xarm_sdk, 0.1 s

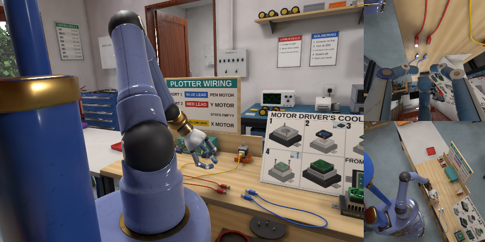R 440 10 125, 21 -61 -76, 85 -27 45, 28, tips 0 -22 140, 20 11 147, 18 -10 95. Base. Camera -299 -307 485, 83 51 -24, 51 -86 -6
arm.set_servo_cartesian([440.2, 10.5, 124.6, 149.4, 27.5, 57.1])
arm.set_gripper_position(165)
arm.move_thumb(0.0, -22.3, 140.0)
arm.move_index(19.5, 11.2, 146.7)
arm.move_middle(18.0, -10.1, 95.1)
base.move(0.0, 0.0, 0.0)

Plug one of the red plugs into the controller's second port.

arm.set_servo_cartesian([438.9, 9.2, 96.4, 149.4, 27.4, 57.1])
arm.set_gripper_position(168)
arm.move_thumb(0.0, -22.5, 140.2)
arm.move_index(19.7, 11.5, 146.7)
arm.move_middle(17.7, -10.5, 94.7)
